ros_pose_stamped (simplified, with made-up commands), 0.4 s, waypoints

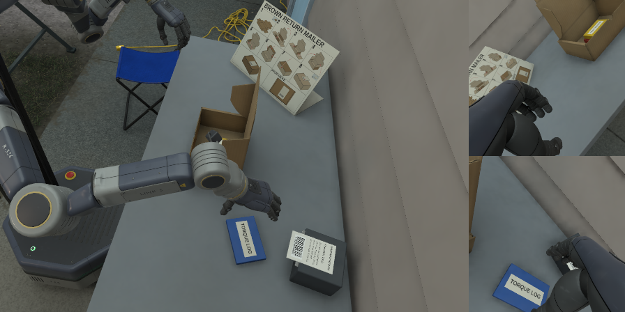R 675 -249 956, -1 0 -100, 95 32 -1, 96, tips 15 -9 124, 21 103 125, 4 103 125, -13 104 121, -28 100 104. L 363 334 962, 13 -4 -99, -93 33 -14, 40, tips 15 -19 124, 21 -74 126, 4 -75 125, -12 -75 122, -28 -77 109. Base. Camera 584 -675 1663, 5 63 -77, 98 11 15
right_pose: {position: {x: 0.6750, y: -0.2494, z: 0.9562}, orientation: {x: -0.582, y: -0.813, z: 0.001, w: 0.003}}
right_gripper: {position: 0.0960}
right_thumb: {thumb_x: 0.0152, thumb_y: -0.0093, thumb_z: 0.1239}
right_index: {index_x: 0.0212, index_y: 0.1030, index_z: 0.1251}
right_middle: {middle_x: 0.0037, middle_y: 0.1032, middle_z: 0.1253}
right_ring: {ring_x: -0.0128, ring_y: 0.1039, ring_z: 0.1215}
right_little: {little_x: -0.0277, little_y: 0.1004, little_z: 0.1044}
left_pose: {position: {x: 0.3631, y: 0.3340, z: 0.9620}, orientation: {x: -0.574, y: 0.816, z: -0.056, w: 0.042}}
left_gripper: {position: 0.0401}
left_thumb: {thumb_x: 0.0152, thumb_y: -0.0195, thumb_z: 0.1243}
left_index: {index_x: 0.0208, index_y: -0.0745, index_z: 0.1256}
left_middle: {middle_x: 0.0041, middle_y: -0.0747, middle_z: 0.1253}
left_ring: {ring_x: -0.0124, ring_y: -0.0748, ring_z: 0.1220}
left_little: {little_x: -0.0276, little_y: -0.0767, little_z: 0.1089}
base: {forward: 0.0000, left: 0.0000, turn_left: 0.000}

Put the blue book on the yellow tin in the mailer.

right_pose: {position: {x: 0.6891, y: -0.2571, z: 0.9251}, orientation: {x: -0.574, y: -0.819, z: 0.001, w: -0.003}}
right_thumb: {thumb_x: 0.0152, thumb_y: -0.0090, thumb_z: 0.1245}
right_index: {index_x: 0.0211, index_y: 0.1031, index_z: 0.1255}
right_middle: {middle_x: 0.0037, middle_y: 0.1033, middle_z: 0.1253}
right_ring: {ring_x: -0.0128, ring_y: 0.1040, ring_z: 0.1215}
right_little: {little_x: -0.0283, little_y: 0.1023, little_z: 0.1033}
left_pose: {position: {x: 0.3631, y: 0.3341, z: 0.9620}, orientation: {x: -0.574, y: 0.816, z: -0.056, w: 0.042}}
left_thumb: {thumb_x: 0.0148, thumb_y: -0.0196, thumb_z: 0.1249}
left_index: {index_x: 0.0211, index_y: -0.0747, index_z: 0.1258}
left_middle: {middle_x: 0.0042, middle_y: -0.0748, middle_z: 0.1253}
left_ring: {ring_x: -0.0124, ring_y: -0.0749, ring_z: 0.1220}
left_little: {little_x: -0.0276, little_y: -0.0766, little_z: 0.1089}
base: {forward: -0.0002, left: 0.0000, turn_left: 0.000}
